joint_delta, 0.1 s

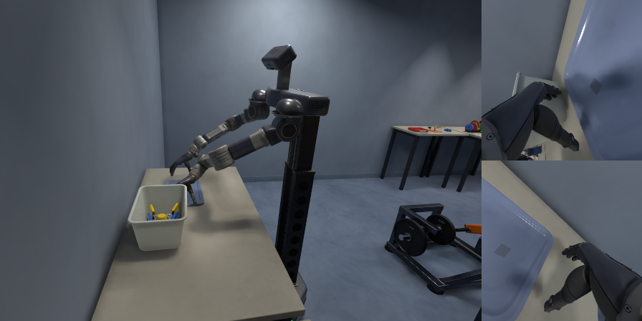R joints 65 63 -110 89 28 -46 51, 529 -296 36, 2 -8 -100, 100 -1 2, 96, tips 15 -13 123, 21 105 124, 4 107 125, -13 107 121, -28 105 102. L joints -5 63 -106 62 25 -95 74, 518 64 36, 0 64 -77, -100 -6 -5, 96, tips 15 12 123, 21 -106 124, 4 -106 125, -13 -107 122, -28 -104 102. Torso joints 685. Base. Camera 500 1201 685, -21 -91 -35, -98 21 6

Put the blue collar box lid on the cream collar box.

R500493498493493505501500t500500500i500500500m500500500r500500500l500500500 L497494499492497506502500 B500500500
